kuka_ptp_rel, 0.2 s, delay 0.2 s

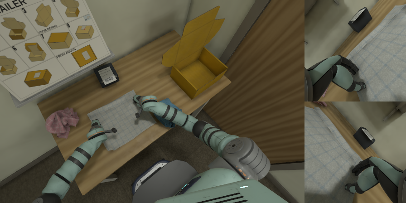R joints 29 19 -22 92 32 -86 58, 543 -164 13, 1 0 -100, 100 -2 1, 33, tips 12 15 105, 18 61 106, 4 61 105. L joints 63 37 -76 88 48 -71 97, 551 92 13, 1 0 -100, -100 5 -1, 33, tips 12 -15 105, 18 -61 105, 3 -61 106. Torso joints 261. Base. Camera 196 24 897, 32 -28 -91, -60 -80 3

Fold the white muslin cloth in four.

R: PTP_REL {A1 0.03, A2 -0.02, A3 0.02, A4 0.01, A5 0.03, A6 -0.08, A7 0.02}
R: GRIP(18.8)
R: SET_thumb({thumb_x -0.1, thumb_y 2.0, thumb_z 0.1})
R: SET_index({index_x 0.0, index_y -3.5, index_z 0.1})
R: SET_middle({middle_x 0.0, middle_y -2.8, middle_z 0.0})
L: GRIP(17.7)
L: SET_thumb({thumb_x 0.8, thumb_y -3.1, thumb_z -0.4})
L: SET_index({index_x 0.0, index_y 2.8, index_z 0.0})
L: SET_middle({middle_x 0.0, middle_y 2.8, middle_z 0.0})
